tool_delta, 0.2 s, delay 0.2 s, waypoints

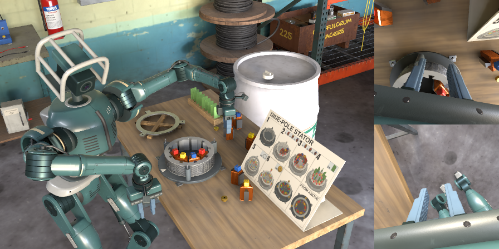R -189 997 1032, 1 100 0, -90 1 -43, 30. L 128 964 1503, 0 100 -1, 16 -1 -99, 39. Base. Camera 1130, -3 53 85, 100 5 0

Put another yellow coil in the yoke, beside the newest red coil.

R500500500500499500500 L602460521502501573500 B499500500
